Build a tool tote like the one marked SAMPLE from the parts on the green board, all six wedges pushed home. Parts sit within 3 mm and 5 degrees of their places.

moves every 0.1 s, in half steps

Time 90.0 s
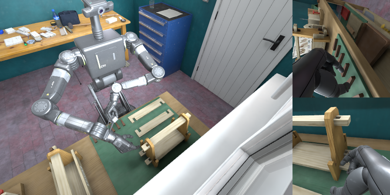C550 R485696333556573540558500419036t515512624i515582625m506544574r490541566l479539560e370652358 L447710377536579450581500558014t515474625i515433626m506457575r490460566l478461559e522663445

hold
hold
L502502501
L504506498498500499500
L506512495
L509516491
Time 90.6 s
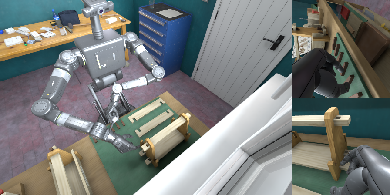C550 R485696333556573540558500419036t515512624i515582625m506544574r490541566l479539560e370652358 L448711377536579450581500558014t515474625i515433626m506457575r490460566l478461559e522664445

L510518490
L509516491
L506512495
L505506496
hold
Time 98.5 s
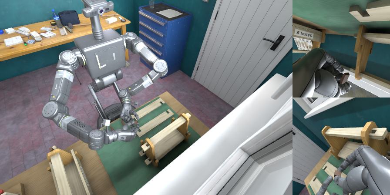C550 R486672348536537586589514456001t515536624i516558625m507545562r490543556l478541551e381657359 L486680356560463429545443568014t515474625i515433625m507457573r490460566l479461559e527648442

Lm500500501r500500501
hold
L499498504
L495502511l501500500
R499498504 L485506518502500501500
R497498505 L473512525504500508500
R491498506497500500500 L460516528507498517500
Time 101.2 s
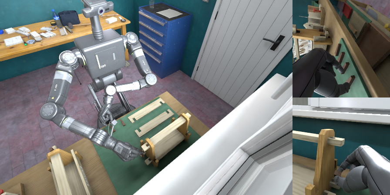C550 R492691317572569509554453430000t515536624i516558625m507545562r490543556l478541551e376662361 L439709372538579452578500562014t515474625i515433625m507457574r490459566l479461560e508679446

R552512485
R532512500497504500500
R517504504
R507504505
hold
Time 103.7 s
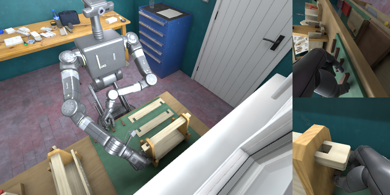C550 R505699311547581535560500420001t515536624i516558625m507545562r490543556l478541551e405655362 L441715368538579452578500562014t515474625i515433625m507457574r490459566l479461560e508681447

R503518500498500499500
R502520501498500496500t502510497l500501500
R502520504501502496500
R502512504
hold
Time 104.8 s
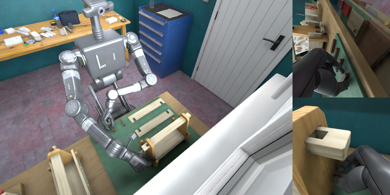C550 R505704310549580535559499419003t516534624i516560626m507545562r490543556l478542551e407658363 L441715368538579452578500562006t515468625i515437625m507457574r490459566l479461560e508681447

Rt500498500i499502500 Lt500495500i500504500
Rt500494500i499506500m500500502r500499501l500499501 Lt500495500i500505500
Rt500490500i500511500r500499502l500500503 Lt500495499i501505500
Rt500491500i500509500m500499507r500498506l500499504 Lt500498499i500501499
Rm500499504r500499504l501498506 Lt501494498i501505498m500500499r500500499l500500499
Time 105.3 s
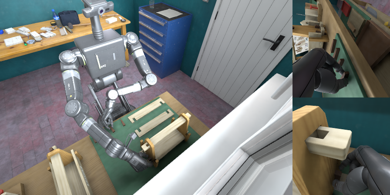C550 R505704311549580535559499419017t516525624i515570626m507544565r490542558l478542554e407658363 L441715368538579452578500562000t515463625i516441626m507457574r490459566l479461560e508681447

Rm500499508r500497504l501498503 Lt501490497i501509497m500500497r500500497l500500497
Rr500499505l501500502 Lt501490497
Rm500500505l500500502 Li502509497m500500497r500500497
R499488502 Lt501490497i502510497m500500497r500500497l501499498
R499478502t500499500 Lm500500497l501499498
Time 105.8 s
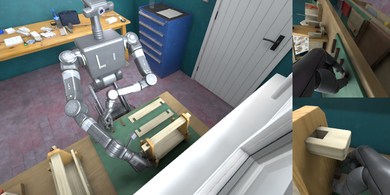C550 R505704310549580535559499419019t516523624i515571626m507543574r490540565l478540558e407658363 L441715368538579452578500562000t515462624i516442625m507457570r490460562l479460556e508681447

R495470507r500500501 Li501509497m500500497r500500497l501499498
R491472513l501499501e472486488 L500496503m500500497l500500498
R485480521 L500490503m500500497r500499497l500500498
R484492526 L506482502497500498500
R489506522500498500500 L522468501491502491500m500500497r500499498l500499498
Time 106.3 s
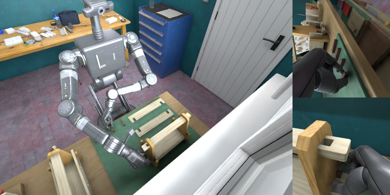C550 R502699314549580535559499419020t515522624i515571626m507544574r490540566l479539560e399656360 L442714368539578451578500562000t515462624i516442625m507456566r490459558l479460553e509680447

R496508512 L540458499485506482500
R501502506 L566452497476510471500
R500494503 L587452495467512460500m500499499r500499499l500499499e567462520
R497480500 L601452492462514454500e574458530
R493462500 L606454492460516452500
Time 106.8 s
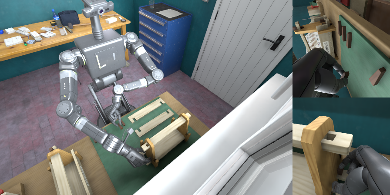C550 R502699315549580535560499420020t515522624i515571626m507544574r490540566l479539560e398656360 L460701365552552432582491556000t515462624i516442625m507456563r490458556l478458551e522672451

R480452501504500501500 L605454493462516454500
R465452505512500504500 L605454493460516452500
R443454511524500507500 L599458491463516455500
R430454524535498510500 L589464492467514460500
R434454542542498513500 L565474494476510471500
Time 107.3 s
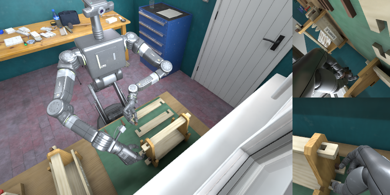C550 R491687317546575547559513421020t515522624i515571626m507544574r490540566l479539560e388651357 L486689362552504415583475550000t515462624i516442625m507455563r490458556l478458551e538665465

R452452562545498512500e467474491 L541484497485506482500
R481452582544498514500 L517490500493502493500
R505458597542498513500
R523470599536498511500 L500498503
R527484590526498508500
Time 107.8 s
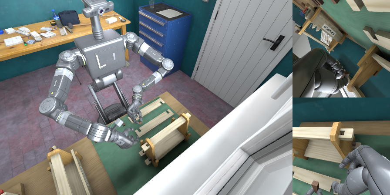C550 R487677338538557572557547433020t515522624i515571626m507544574r490540566l479539560e384647356 L491686361550494413582472549000t515462624i516442625m507455563r490458556l478458551e540664469

R522496567515498506500
R515504542508498503500
R506504519
hold
hold
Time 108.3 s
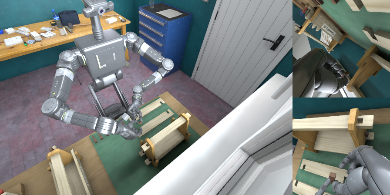C550 R490677348536553577556554437020t515522624i515571626m507544574r490540566l479539560e385648356 L492687361550494414582472549000t515462624i516442625m507455563r490458556l478458551e540664469

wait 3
R499498502
Lt502490497r499499499
hold
hold
R505504511501498498500t500504500i500495500
R511510520501496498500
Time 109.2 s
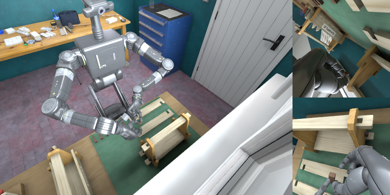C550 R490677348536553577556554437019t515523624i515570626m507544574r490540566l479539560e386648356 L492687361550494414582472549000t515462625i516442625m507455563r489457556l478458551e540664469

R513512524t500504500i500494500
R509510521500498500500t500504500i500494500
R506506516i500494500
R503502510t499503500i500494500
Rt499504500i500494500
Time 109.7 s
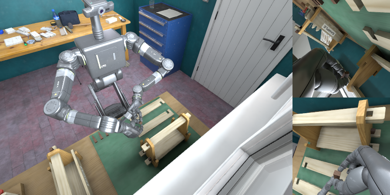C550 R492680352535552578558554438009t515529624i515561626m507544574r490540566l479539560e387650357 L492687361550494414582472549000t515462625i516442625m507455563r489457556l478458551e540664469

Ri501494500
Rt500504500i501494500
Rt500504500i501493499
Rt500501500i500497499
Rt501505498i501493497m500500499r500501499l500500499
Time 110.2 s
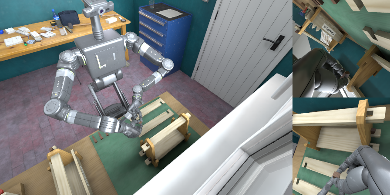C550 R492680352535552578558554438003t515531625i516555626m507544574r490540566l479539560e387650357 L492687361550494414582472549000t516462625i516442625m507455563r489457556l478458551e540664469

Rt501510497i502490496m500500497r500500497l500500497
Rt501511497l501500497
Ri502490496m500500497r500500497
Rm500500497r500500497l501501497
Rm500500497r500500497 Lt502493498i501507498
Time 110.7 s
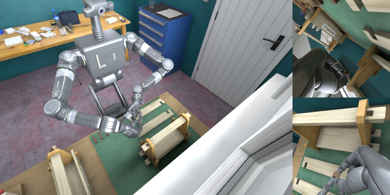C550 R492680352535552578558554439002t515533624i517555625m507544570r490540562l479539556e387650357 L492687361550494414582472549000t515462625i516442625m507455563r489457556l478458551e540664469

Ri501490497m500500497r500500497 Lt500498499i500502499
Rm500500497r500500497l500500498 Lt500501500i500499500
Lt500501500i500499500
Ri502489496m500500497r500501497l500500498 Lt500502500i500498500
Lt500502500i500498500
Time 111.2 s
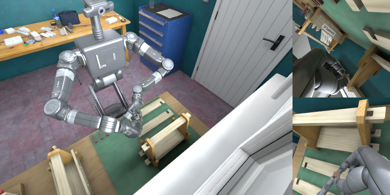C550 R492680352535552578558554438002t515533624i516555626m507544566r490540559l479540553e387650357 L492687361550494414582472549001t515464625i516440626m507455563r489457556l478458551e540664469

Lt500507500i499494500m500500502r500501501l500501501
Rm500501498r500501499l500501499 Lt500509500i499493500m500502504r500501502l500500503
Li499495500m500501507r500502506l500501504
Li500498500m499500504r500501504l501502506
Rt502510497r499502499l500501499 Lm499500503r501503504
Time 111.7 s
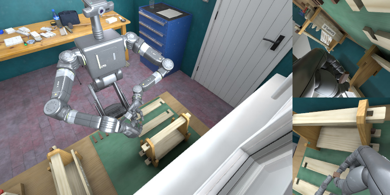C550 R492680352535552578558554439002t515532624i517555626m507545563r490541557l478541551e387650357 L492687361550494414582472549013t515473625i515433625m507457569r490459561l478459555e540664469

Lm500500502r501502503l501501502
Lm500500502r500501503l500500502
Lm500500502r500500502l500500502
L498498503m500500502
L495498511m500500502r500499501
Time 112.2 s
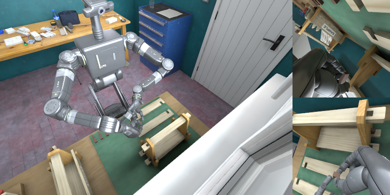C550 R492680352535552578558554439002t515532624i517554626m507545563r490543556l478542550e387650357 L491687361550494414582472549014t515473625i515432626m506457572r490461564l478460559e540664469

L486500520m500500502r500499501e503498502
R499498502e498494499 L473502528503500502500m500500502r500499501
R497498498498500499500 L459504527509498509500m500499502r500500501
R489500485489500495500 L437508517516496519500
R479506468480502491500 L418516506525494527500
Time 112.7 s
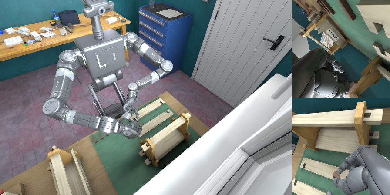C550 R491681350536555575559549436002t515532624i517554626m507545563r490543556l478542550e386649357 L481689367551506414584476549014t515473625i515432626m507456574r490460566l478460559e539665467

R463510445467504484500 L403518498532492535500
R452512425457504477500 L395520497535492537500
R454516419448504473500 L390522496537492538500e434512427
R465520424444506473500 L390522496537492541500e428512432
R490520441442506471500 L395520497536492540500
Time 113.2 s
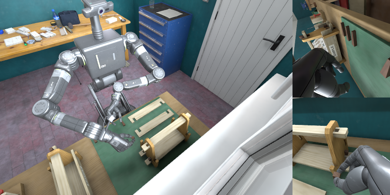C550 R482686330552572546562506422002t515532624i517554626m507545563r490543556l478542550e371653358 L453697366548549427586489549014t515473625i515432626m507456574r490460566l478460559e523669449

R514522459442506471500 L396522498536492540500
R534524475445506474500 L403526498534492536500
R542522488451506475500 L416528497529494532500
R542520500465504480500 L438532498522496525500
R536518508478502487500i501491497 L464534499513496516500
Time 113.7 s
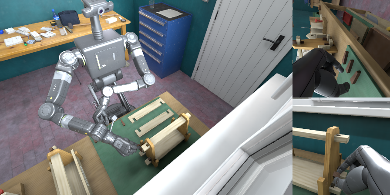C550 R491692323568572513555461426002t515532624i517554626m507545563r490543556l478542550e371663362 L431706365534577446585499553014t515473625i515432626m507456574r490460566l478460559e505675440

R526512511 L484528501
R516508511 L495518504502500501500
R507502507497500500500
L500500503
R500498503500500500500
L502498501
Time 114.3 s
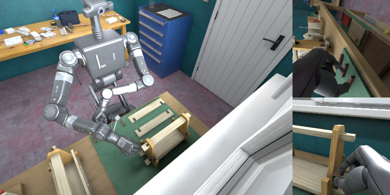C550 R494694325569571511555458428002t515533624i516555626m507545563r490543556l478542550e374668364 L430710365533579448585499553014t515473625i515432626m507456574r490460566l478460559e503677441

hold
hold
hold
R499502504 L503502500
R499508504 L505506496499500502500
R498512506 L507512493
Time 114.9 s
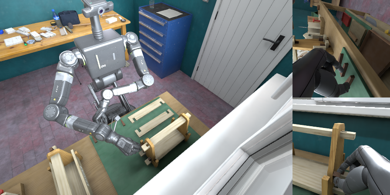C550 R493695325569571511555458427002t515533624i516555626m507545563r490543556l478542550e374668364 L431711364533579448585500553014t515473625i515432626m507456574r490460566l478460559e503678441

R497508508 L509514491
R497504508502500501500 L507516490
R497502508505500506500 L507516490
R502500504514500512500 L506512492
R505496496522500518500e519456477 L505506496
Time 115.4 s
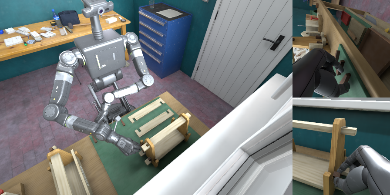C550 R493697326565574516557466425002t515533624i516555626m507545563r490543556l478542550e374667364 L432715361533579448585500553014t515473625i515432626m507456574r490460566l478460559e503678442

R509496491525500520500 L503502500
R510496490525502520500
R511496491525500520500
R510498490525500520500
R510500490523500519500
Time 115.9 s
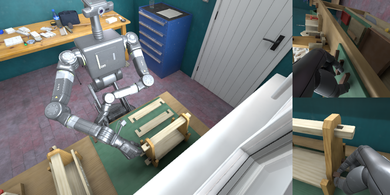C550 R495697323552579534560495420002t515533624i516555626m507545563r490543556l478542550e383659359 L433715361533579448585500553014t515473625i515432626m507456574r490460566l478460559e503679442

R510504490521500519500
R509506491516500516500
R506510495509500511500
R504516498e517496500
R503520500498500499500
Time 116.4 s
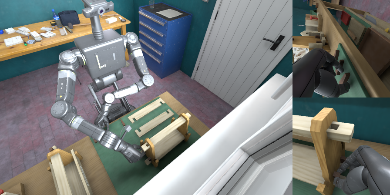C550 R496701321544580542560509420002t515533624i516555626m507545563r490543556l478542550e392656359 L433715361533579448585500553014t515473625i515432626m507456574r490460566l478460559e503679442

R503522502498500496500
R503520502501500496500
R502512504
R500502503
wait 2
Rt500505499i501495499 Lt500494500i500505500
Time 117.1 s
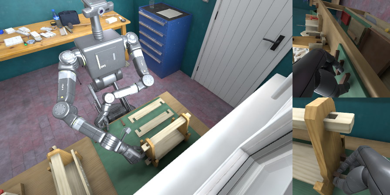C550 R497704321546578542560507420002t516533624i516555626m507545563r490543556l478542550e392659360 L432715361533579448585500553014t515473625i515432626m507456574r490460566l478460559e503679442

Rt499500500i500500501
Rt500499500i500501500 Li500506500
Rt500498500i500501499 Lt500495500i500506500
Rt500498500i500502499 L500498503t500495500i501506500
Rt500497500i499503500 Lt500495500i501506500
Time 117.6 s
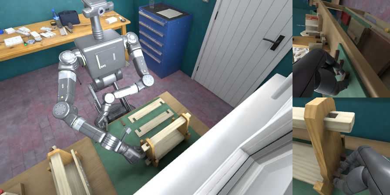C550 R497704321546578542560507420006t515530624i516557626m507545563r490543556l478542550e392659360 L433715361533579448585500553002t515465625i516441626m506456574r490460566l478460559e503679442

Rt500492500i499512500m500499504r500499504l500499503 Lt500495500i501506500
Rt500490500i499514500 Lt500496499i500504499m500500499
Rt500493500i500511499m499499508r500498507l501498506 Lt501492497i501508497m500500497r500499498l501500498
Rt500498500l501499503 Lt501489496i502511496r500500497
Rt500501500i500501500m500500506r500501503 Lt501490496i502510496m500500497l501499497
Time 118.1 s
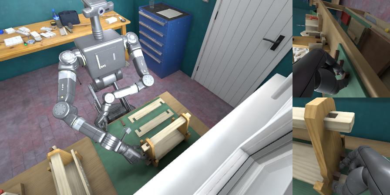C550 R497704321546578542560507420021t515521624i515571625m506543569r490541561l478540555e392659360 L433715361533579448585500553000t515464625i516443626m507456573r490460565l479460559e503679442

Rm500500502r500500502l500500502 Lt501488496i502512496m500500497r500500497
R500492503m500500502r500500502 Lm500500497r500500497l500500498
R499484502m500500502r500499503 Lm500500497r500500497l500500498
R497474505r500500501l500500502
R493468510r500499501 Lm500500497r500500497l500499498
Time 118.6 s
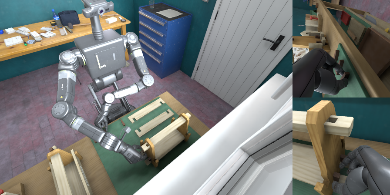C550 R497702321546578542560507420020t515522624i515572626m506543574r490541566l478540558e391658359 L433715361533579448585500553000t515463624i516443626m507456568r490460560l479460555e503679442

R489472519 L500494503
R482486529l501499501 L503486502
R484500530 L515472503494498498500t502489497m500500497r500499498l500499498e516486499
R491510520 L534458507486496492500
R499506509 L561450511476492488500
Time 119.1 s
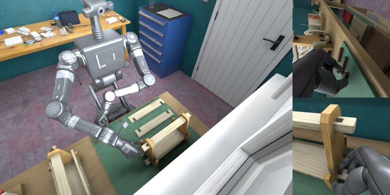C550 R493700326546578541560507420020t515522624i515571626m506543574r490540566l479539560e385657359 L436710362535575444584501554000t515464625i516444626m507456564r491459557l478458552e506677442

R499502504 L587448512467486484500m500499499r499498499l500500499
R499490502 L603448514461484480500
R496474499 L607448514457484477500
R490456498502500504500 L610450514456484476500
R481448499505498511500 L610450514454482478500e554504562
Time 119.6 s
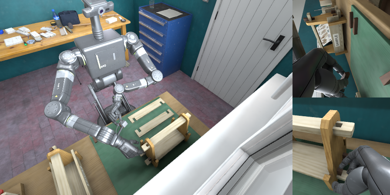C550 R492695326545579542560508420020t515522624i515572626m506543574r490540566l479539560e384655358 L462696364554546429577507563000t515464625i516444626m507455563r490458556l478458551e521678455

R474444506510494524500 L606452513456484479500
R470444515516490540500 L600456511461484480500
R477440533519488553500 L584464510468488483500
R493440551520488555500 L557474506476492488500
R518440569520488555500 L531484505486494492500
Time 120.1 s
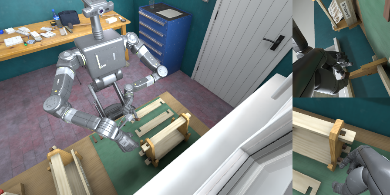C550 R485681332513582555557539428020t515522624i515571626m506543574r490540566l479539560e393641356 L485685366567514427571517568000t515464625i516444626m507455563r490458556l478458551e530679468

R542444583519488553500e628432526 L512492504
R553456591517490546500e633440537
R547474587512492538500e607464543
R528492571509494526500 L499498502
R511506547505496513500
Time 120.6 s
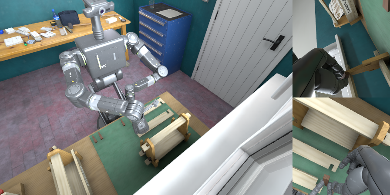C550 R495673352480572566542567439020t515522624i515571626m506543574r490540566l479539560e420629363 L487684366568511428570518569000t515464625i516444626m507455563r490458556l478458551e530680469

R500508524
R496504509
R498500503500500500500
hold
hold
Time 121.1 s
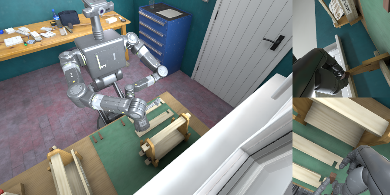C550 R495674355477571567541569440020t515522624i515571626m506543574r490540566l479539560e421630364 L487684366568511427570518569000t515464625i516444626m507455563r490458556l478458551e530680469

R496508509499496502500t500505500i500494500
R494516515499494504500
R492520519499496504500i500494500
R492516519t500504500i500494500
R494510513t500504500i500494500
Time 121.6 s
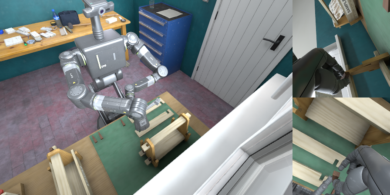C550 R493678359474571566541570441011t515528624i515565626m506543574r490540566l479539560e420632363 L487684366568511427570518569000t515464625i516444626m507455563r490458556l478458551e530680469

R497504508t500504500i501494500
Rt500504500i501493500
Rt500504500i501494500
R499498502t499504500i500493500
Rt500501500i500497499
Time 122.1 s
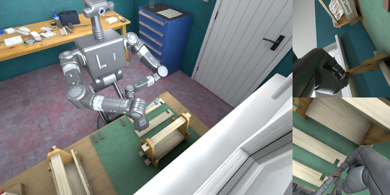C550 R493679359474571566541570441003t515532625i516557627m506543574r490540566l479539560e419633363 L487684366568511427570518569000t515464625i516444626m507455563r490458556l478458551e530680469

Rt500505498i501493497m500500499r500500499l500500499
Rt501510497i502490496m500500497r500500497l500500497
Rt501511496i502489496l501500497
Rt501511497m500500497r500500497
Rt501510497m500500497r500500497l501501497 Lt503488496r500499500
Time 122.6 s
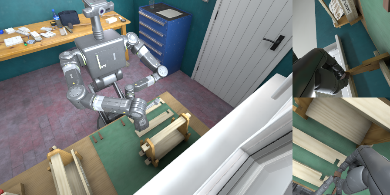C550 R493679359474571566541570441001t515533624i516556626m506543571r490540563l479539557e419633363 L487684366568511428570518569000t515464625i516444626m507455563r490458556l478458551e530680469

Rm500500497
Rm500500497r500500497l500500498 Lt502491497i501508497
Rm500500497r500500497l500500498 Lt500497499i500503499r500501500
Lt500501500i500499500
Rm500500497r500501498l500501498 Lt500502500i500499500
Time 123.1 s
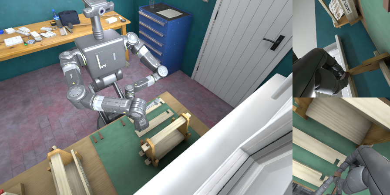C550 R493679359474571566541570441001t515533624i516555626m506544567r490540559l479540553e419633363 L487684366568511427570518569001t515464625i516442626m507455563r490458556l478458551e530680469

Lt500502500i500498500
Lt500502500i500498500
Rm500501498r500501499l500501499 Lt500505500i499494500m500500502r500500501l500501501
Lt500508500i499491500m500499504r500502503
Lt500506500m500501505r500501506l501502505
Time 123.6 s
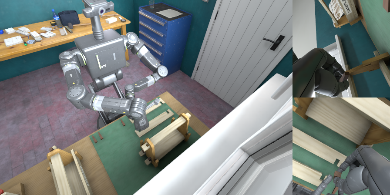C550 R493679359474571566541570441002t515533624i516555626m507545564r490541557l478541552e419633363 L487684366568511428570518569010t515470625i515436626m507455565r490459557l478459552e530680469

Rm500501499r499501499l500501499 Li500496500m500502507l501501503
Lr500500503l501502504
Lr500500502l500501504
Rr500502499 Lm499500502r500500502
Lm499500502r500500502
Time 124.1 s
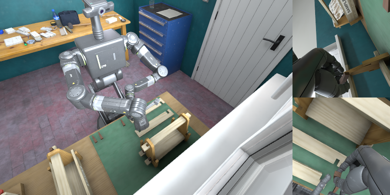C550 R493679359474571566541570441002t515533624i516555626m507546563r490542556l478542551e419633363 L487684366568511428570518569014t515473625i515432626m507457572r490459563l478461558e530680469

Lm500500502r500500502l501500501
Lr500500502l501500501
L498498503i500501499
L490496510e501496498
L485496518
R498496499498500499500 L488492524500498507500
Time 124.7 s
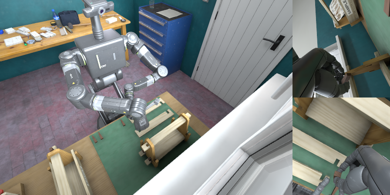C550 R493679359474571566541570441002t515533624i516555626m507546563r490543556l478542551e419633363 L485684368568511427570518569014t515474625i516433625m507457574r490459566l479461560e530679469

R499490494496500495500 L500494524501496516500
R498470479487500484500 L526492518504490529500
R496450461479502471500 L552492512506484543500
R495426441468502455500 L572488509507482556500
R493414429461502448500 L581490510508480562500e529484535
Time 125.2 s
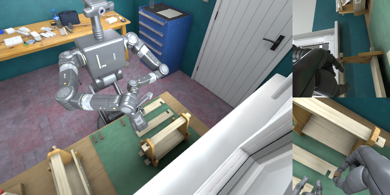C550 R494668349494586551555546430002t515533624i516555626m507546563r490543556l478542551e409630359 L497683372566540437552537577014t515474625i516433625m507457574r490459566l479461560e533680475

R492416424457504443500 L585490511507480563500e531478536
R494430422458504441500 L588490510507478563500e531476536
R495452421458502441500 L586490509510478563500
R496472422457502443500e417534493 L588490510510478563500
R497486427459502444500 L590492512508480565500
